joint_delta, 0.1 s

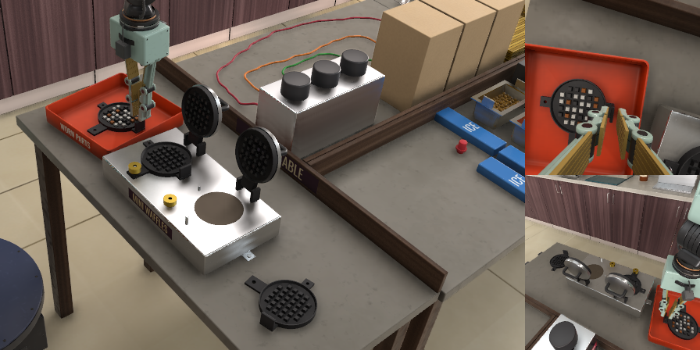R joints -57 42 138 7 0 -37, 309 430 13, 0 0 -100, 100 -6 0, 17. Torso joints 158. Base. Camera 1351 -632 1045, -41 66 -63, 80 60 10

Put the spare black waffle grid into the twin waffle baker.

R509463502430537591507 B500500500
